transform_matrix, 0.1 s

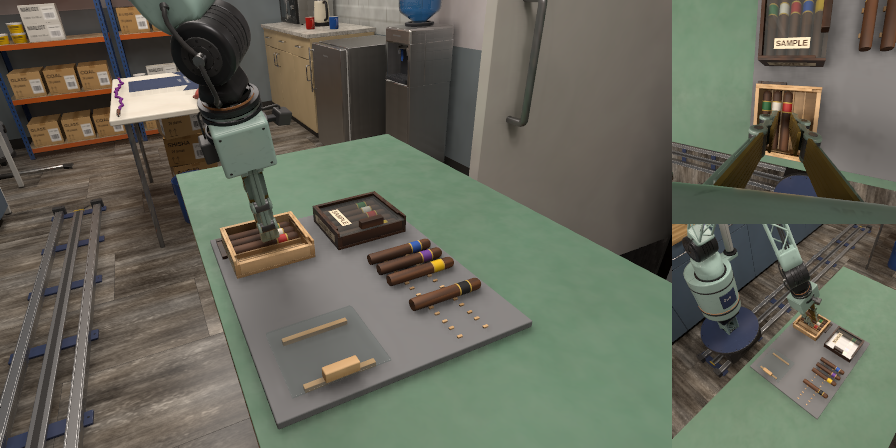R 733 73 873, 15 24 -96, -5 -97 -25, 23. Camera 586 -638 1261, 33 81 -49, 91 -40 -5
matrix: 0.987 -0.046 0.152 0.733 -0.083 -0.967 0.240 0.073 0.136 -0.250 -0.959 0.873; gripper: 0.023

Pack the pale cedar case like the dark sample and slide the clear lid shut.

matrix: 0.986 -0.045 0.160 0.746 -0.080 -0.971 0.225 0.063 0.145 -0.235 -0.961 0.894
